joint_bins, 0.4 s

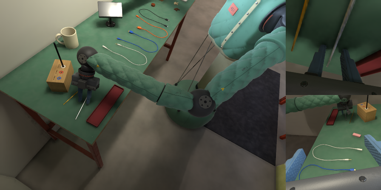R joints 27 66 -14 124 -72 51 -31, 679 -294 1098, 40 84 -37, 90 -43 3, 110. L joints 68 21 -66 68 34 -100 97, 1017 186 837, 26 44 -86, -86 51 0, 28. Torso joints 629. Camera 966 617 1518, -28 -48 -83, -94 30 15

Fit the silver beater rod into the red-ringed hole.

128 128 128 128 128 128 128 255 128 128 128 126 128 129 128 0 128
